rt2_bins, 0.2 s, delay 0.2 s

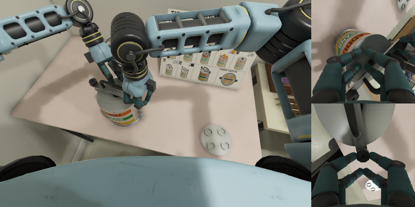R 328 48 194, 0 0 -100, 86 -52 0, 21, tips 18 -19 130, 19 18 131, -19 6 127, -19 -6 127. L 420 150 175, -42 -32 -85, -68 -51 52, 4, tips 19 10 131, 19 -10 131, -19 -10 131, -19 10 131. Base. Head 0 63. Camera 116 1 575, 45 0 -89, 0 -100 0

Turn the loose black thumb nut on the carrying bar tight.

0 127 131 128 128 128 86 241 128 120 131 128 140 133 128 132 131 128 123 130 128 128 128 128 128 128 234 128 128 128 128 128 128 128 128 128 128 128 128 128 128 128 128 128
